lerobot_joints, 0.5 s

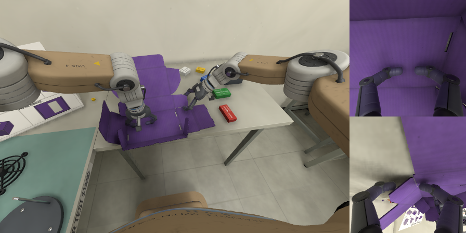R joints 92 22 -114 55 -32 36 -25, 561 -125 807, 13 64 -76, -98 22 1, 46, tips 0 -32 130, 0 31 131. L joints 103 -2 -115 76 -67 7 84, 462 79 798, 16 1 -99, -8 100 0, 22, tips 0 21 126, 0 -17 127. Torso joints 410. Base. Head -9 50. Camera 106 -12 1274, 63 -9 -77, -15 -99 0
{"right_j1.pos": 91.8, "right_j2.pos": 21.7, "right_j3.pos": -113.9, "right_j4.pos": 55.5, "right_j5.pos": -31.9, "right_j6.pos": 36.1, "right_j7.pos": -25.0, "right_grip.pos": 36, "right_thumb_x.pos": 0.0, "right_thumb_y.pos": -31.5, "right_thumb_z.pos": 130.0, "right_index_x.pos": 0.0, "right_index_y.pos": 30.7, "right_index_z.pos": 130.7, "left_j1.pos": 103.3, "left_j2.pos": -2.0, "left_j3.pos": -114.8, "left_j4.pos": 76.0, "left_j5.pos": -66.8, "left_j6.pos": 6.5, "left_j7.pos": 83.7, "left_grip.pos": 17, "left_thumb_x.pos": 0.0, "left_thumb_y.pos": 21.2, "left_thumb_z.pos": 126.5, "left_index_x.pos": 0.0, "left_index_y.pos": -17.4, "left_index_z.pos": 126.9, "t1.pos": 410.3, "forward.pos": 0.0, "left.pos": 0.0, "turn_left.pos": 0.0, "pan.pos": -8.6, "tilt.pos": 50.5}

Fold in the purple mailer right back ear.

{"right_j1.pos": 96.6, "right_j2.pos": 23.7, "right_j3.pos": -116.0, "right_j4.pos": 61.9, "right_j5.pos": -35.5, "right_j6.pos": 45.2, "right_j7.pos": -30.8, "right_grip.pos": 36, "right_thumb_x.pos": 0.0, "right_thumb_y.pos": -33.1, "right_thumb_z.pos": 131.2, "right_index_x.pos": 0.0, "right_index_y.pos": 29.7, "right_index_z.pos": 130.7, "left_j1.pos": 102.5, "left_j2.pos": -1.9, "left_j3.pos": -115.1, "left_j4.pos": 75.9, "left_j5.pos": -66.0, "left_j6.pos": 6.1, "left_j7.pos": 83.5, "left_grip.pos": 22, "left_thumb_x.pos": 0.0, "left_thumb_y.pos": 22.2, "left_thumb_z.pos": 129.4, "left_index_x.pos": 0.0, "left_index_y.pos": -21.5, "left_index_z.pos": 130.1, "t1.pos": 409.9, "forward.pos": 0.0, "left.pos": 0.0, "turn_left.pos": 0.0, "pan.pos": -8.5, "tilt.pos": 50.4}
